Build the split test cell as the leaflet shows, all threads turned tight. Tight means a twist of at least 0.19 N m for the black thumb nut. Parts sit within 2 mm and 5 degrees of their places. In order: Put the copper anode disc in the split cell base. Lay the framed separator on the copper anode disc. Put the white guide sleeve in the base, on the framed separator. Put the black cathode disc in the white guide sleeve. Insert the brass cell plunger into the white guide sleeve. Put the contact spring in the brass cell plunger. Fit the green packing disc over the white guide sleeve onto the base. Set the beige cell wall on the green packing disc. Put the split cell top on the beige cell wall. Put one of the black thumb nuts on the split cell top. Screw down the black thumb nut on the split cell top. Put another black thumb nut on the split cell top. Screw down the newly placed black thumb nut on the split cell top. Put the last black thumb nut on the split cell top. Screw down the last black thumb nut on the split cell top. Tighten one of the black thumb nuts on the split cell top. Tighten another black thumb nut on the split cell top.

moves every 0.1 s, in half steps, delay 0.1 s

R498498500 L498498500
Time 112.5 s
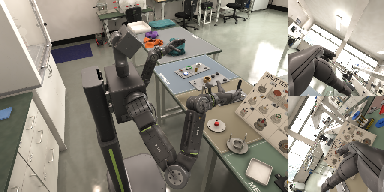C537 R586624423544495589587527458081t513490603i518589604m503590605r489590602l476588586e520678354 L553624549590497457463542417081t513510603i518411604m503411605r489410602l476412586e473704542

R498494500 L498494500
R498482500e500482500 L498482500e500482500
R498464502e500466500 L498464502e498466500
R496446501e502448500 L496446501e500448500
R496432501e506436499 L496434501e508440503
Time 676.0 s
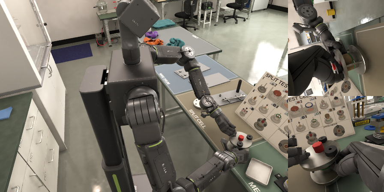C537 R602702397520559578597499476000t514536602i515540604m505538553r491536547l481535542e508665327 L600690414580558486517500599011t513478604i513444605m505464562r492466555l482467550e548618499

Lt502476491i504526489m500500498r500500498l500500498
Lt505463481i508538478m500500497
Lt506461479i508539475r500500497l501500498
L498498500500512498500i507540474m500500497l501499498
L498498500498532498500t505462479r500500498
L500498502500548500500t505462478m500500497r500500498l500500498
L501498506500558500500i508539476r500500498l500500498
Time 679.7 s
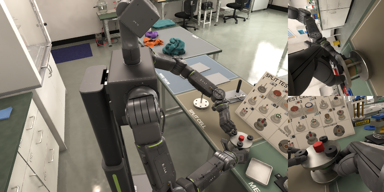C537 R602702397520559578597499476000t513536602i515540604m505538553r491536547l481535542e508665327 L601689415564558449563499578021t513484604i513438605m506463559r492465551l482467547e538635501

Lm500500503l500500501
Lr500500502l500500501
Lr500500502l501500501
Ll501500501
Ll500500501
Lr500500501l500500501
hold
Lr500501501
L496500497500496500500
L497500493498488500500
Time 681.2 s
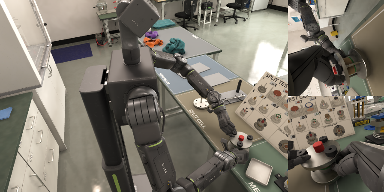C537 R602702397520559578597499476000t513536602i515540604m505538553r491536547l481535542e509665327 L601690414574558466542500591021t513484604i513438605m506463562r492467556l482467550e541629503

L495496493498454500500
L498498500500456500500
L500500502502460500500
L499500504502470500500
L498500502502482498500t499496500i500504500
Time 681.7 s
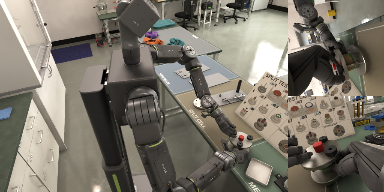C537 R602702397520559578597499476000t513536602i515540604m505538553r491536547l481535542e508665327 L601690414581558489514501599021t513484604i513438605m506463562r492467556l482467550e551615496

Lt499495500i500505500
Li500505500
Lt500496500i500505500
Lt500496500i500505500
Lt500496500i500501500
Lt501490498i502512497r500500499
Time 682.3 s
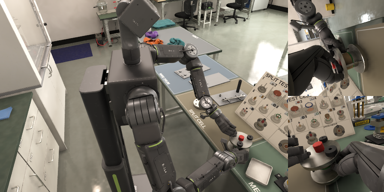C537 R602702397520559578597499476000t513536602i515540604m505538553r491536547l481535542e508665327 L601690414582557492510500599011t513477605i513444606m506463562r492467555l482467549e551614495

Lt503474490i505528488m500500498r500500498l500500498
Lt505461479i508539476m500500497r500500497l501500498
Lt505460477i508540474
L498498500500506500500t506460477m500500497r500500498l501499498
L498496500498526500500i509540475r500500498l500500498
L498494498498546500500m500500497r500500498l500500498
L500496500500558500500r500500498l500500498
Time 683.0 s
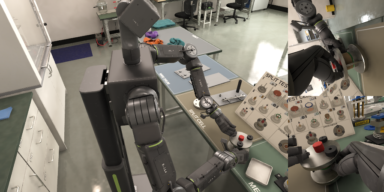C537 R602702397520559578597499476000t513537602i515540604m505538553r491536547l481535542e509665326 L601689414581557485518501598009t513476604i513445605m506463557r492467552l482466546e549617498

Rt500521489i502487494 L501500508502562500500
L502504514504564501500m500500498r500500498l500499498
L502504514502564500500
L499500506498550500500
L496500499t500464480i510543472m500499498r500499499l500499499
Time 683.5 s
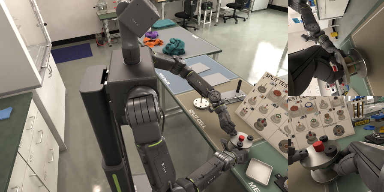C537 R601702396520560578597500476000t514537602i515540604m505538553r491536547l481535542e508665326 L601689415567559454557499582008t517473603i512443606m506463554r492467549l482466544e537637501

hold
hold
hold
Lt500471486i507536480r500499499
Lt500488496i503515495r500499500
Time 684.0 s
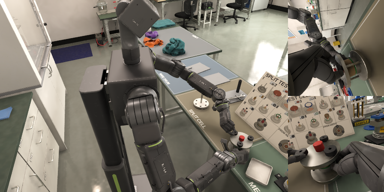C537 R601702396520560578597499476000t514537603i515540604m505538553r491536547l481535542e508665326 L601689415563558448563500577007t515473603i512444605m506462553r492466548l482465543e536638500

Lt501500500i500499500r500501500
Lt500500499i499498500r500501501
Lt500500499i499497500
Lt500500499i500497500
Lt499504500i500495500m500500501l500500501
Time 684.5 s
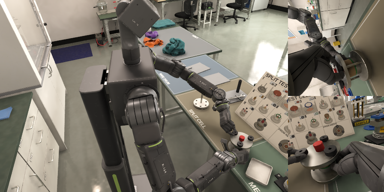C537 R602702396520560578597499476000t515537603i515541604m505538553r491536547l481535542e508665327 L601689415563558448564500577013t516477603i512442605m506462553r492466548l482465543e537639500

Lt498507501i500497500m500501504r500500502l500501503
Lt497507502m500502506r500499504l500501502
Lm500501506r500500504l500502504
Lt498501501m499500505l500500503
Lm499500504r500500502
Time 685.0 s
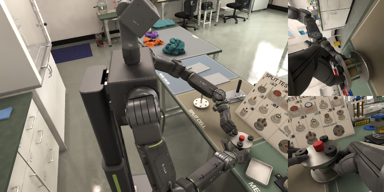C537 R602702396520559578597499476000t515537602i515541604m505538553r491536547l481535542e508665327 L601690414563558448564500577022t513485605i512438605m506464559r492466552l482466547e537639500

Lt500499500m500500502r500500503l501501503
hold
hold
L496498499500496498500
L496498499500490498500
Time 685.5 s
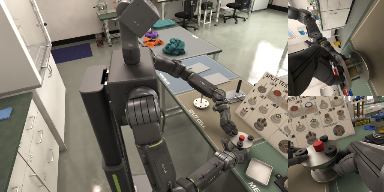C537 R602702397520559578597499476000t515537602i515541604m505538553r491536547l481535542e508665327 L601690414563558448564500577021t513484605i512438605m506464562r492466555l482467550e537639500

L496498499500478500500m500500501
L498498498500468500500
L498498498500460500500
L497498493500458500500
L494496487498458500500
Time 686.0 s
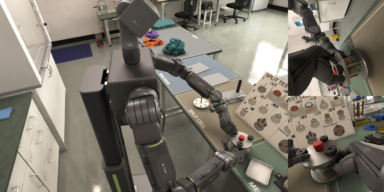C537 R602702397520559578597499476000t515537602i515541604m505538553r491536547l481535542e508665327 L601690414570558459551500586021t513484605i512438605m506464562r492466555l482467550e536637502

L493494491498458500500e591364464
L496496499498460500500e583372451
L499500508502464500500t499497500
L501502508504474501500
L499500506502484500500t500496500i501503500
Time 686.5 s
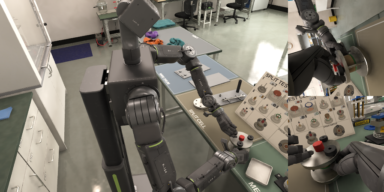C537 R602702397520559578597499476000t515537602i515541604m505538553r491536547l481535542e508665327 L601689413580557481522501598021t513484605i512438605m506464563r492466555l482467550e551613495

Lt500494500i500505500
Li500505500
Lt500495500i500505500
Lt500495500i500505500
Lt500498499i500502499
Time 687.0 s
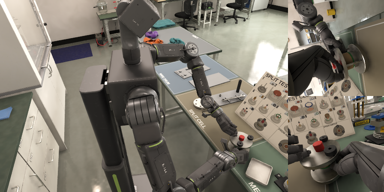C537 R602702397520559578597499476000t515537602i515541604m505538553r491536547l481535542e508665327 L602689414580558486517500599012t513478605i512443605m506464563r492466555l482467550e552612494

Lt502482494i503517494m500500498r499500499l500500499
Lt504467485i506531485m500500497r500500497l500500498
L496498499500502500500t506459476i508539476
L496498497500518500500i508538477m500500497l501500498
L495496493498538500500m500500497r500500498l501500498
L496496497500546500500r500500498e408644558
L500502510502542498500t505458476i508535478m500500497r500500498l500500498
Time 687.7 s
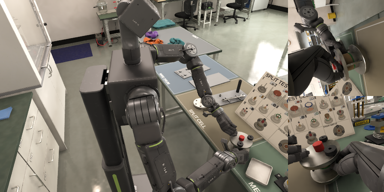C537 R602702396520560578597499476000t515537602i515540604m505538553r491536547l481535542e508665326 L601689413578558475529502596010t513479605i513448604m506464558r492466552l483467547e546622500

L501504516504538499500i507532480r499500498l500500498
L502502512502542498500
Rt499520489i502485492 L501500506500550498500i508537477m500500498r500500498l500499498
L497500504498546500500t503461478i509539475r500499498
Lt502463479m500499498
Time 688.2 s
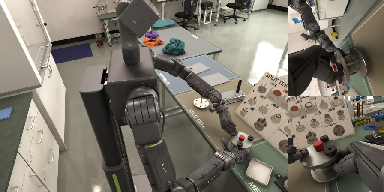C537 R602702397520559578597499476000t514536603i515540604m505538553r491536547l481535542e508665327 L603689415568558455556499583008t516474603i512443605m506464554r492466549l482467544e536639500

hold
Ri503487494 L492500501498506500500
hold
Lt502465480i509541474m500499500r500499499l500499499
hold
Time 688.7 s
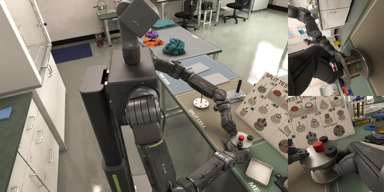C537 R602702397520559578597499476000t514536603i515539604m505538553r491536547l481535542e508665327 L603690414563557448563500577007t515473603i512444605m506463553r492466548l482466544e536640498

hold
L498498500500500500500
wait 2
Lt501466481r500499500
L498498500500500500500
hold
Ri503488494
Rt499519488i503489494
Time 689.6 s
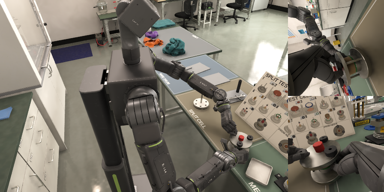C537 R602702397520559578597499476000t514536602i515540603m505538553r491536547l481535542e508665327 L603689414564557449563500578007t515472603i512444605m506462553r492464547l482465543e536640498

Ri503488494 Lt500469484i508538477
Rt499520488 Lt499485494i503520493
Rt499520489 Lt500501500i500499500
hold
Lt500501500i500498500
Lt500501500i500499500
Lt500503500i500497500
Lt499508501i501495500m500501504r500500501l500500502
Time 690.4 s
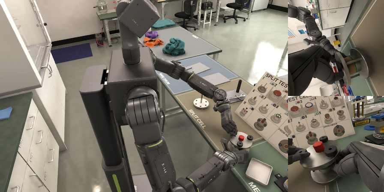C537 R602702397520559578597499476000t514536602i515540603m505538553r491536547l481535542e508665327 L603689414564557448563500578012t515476603i512440605m506462553r492464547l482465543e536640498

Lm500502506r500502505l500501502
Lt498505501i500499500m500501506r500501504l500502505
Rt502518493i503484492 Li500501500m499500505r500503504l500501503
Li500502500r500502503
Rt503518492 Lm500500502l500500501
